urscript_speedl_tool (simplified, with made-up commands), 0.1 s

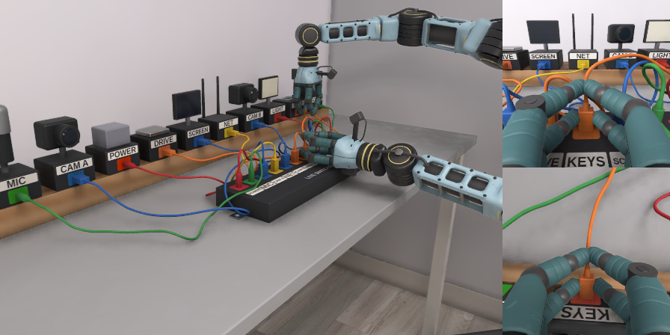R 175 295 1421, 5 100 1, -57 4 -82, 0, tips 18 -2 129, 19 7 131, -19 13 130, -19 -13 130. L 132 292 1042, -78 -3 62, 62 2 78, 0, tips 19 3 131, 19 -7 131, -19 -13 131, -19 13 131. Base. Camera 369, 0 32 95, 100 0 0

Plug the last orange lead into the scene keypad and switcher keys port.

right: speedl(in_tool([0.000, 0.000, 0.000, 0.00, 0.00, 0.00]), a=5)
right: rq_move(208)
right: set_thumb([0.000, -0.094, 0.022])
right: set_index([0.000, 0.128, 0.041])
right: set_middle([0.000, 0.113, 0.040])
right: set_ring([0.000, -0.113, 0.040])
left: speedl(in_tool([0.000, 0.000, 0.000, 0.00, 0.00, 0.00]), a=5)
left: rq_move(209)
left: set_thumb([0.000, 0.104, 0.022])
left: set_index([0.000, -0.128, 0.036])
left: set_middle([0.000, -0.112, 0.035])
left: set_ring([0.000, 0.113, 0.035])
set_base([0.000, 0.000, 0.00])
